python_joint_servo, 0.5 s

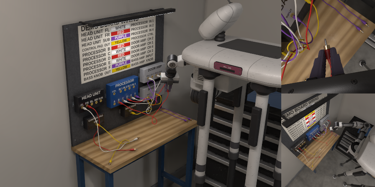R joints 90 105 -84 129 85 -80 83, 638 -189 259, 29 -19 -94, -65 -75 -5, 11. Torso joints 672. Camera -781 1483 1117, 65 -66 -38, -71 -71 0
arm.servo_j([1.572, 1.826, -1.461, 2.256, 1.491, -1.396, 1.455])
arm.gripper.move(0.011)
torso.move(0.672)

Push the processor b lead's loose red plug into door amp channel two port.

arm.servo_j([1.444, 1.765, -1.408, 1.865, 1.641, -1.341, 0.510])
arm.gripper.move(0.000)
torso.move(0.670)
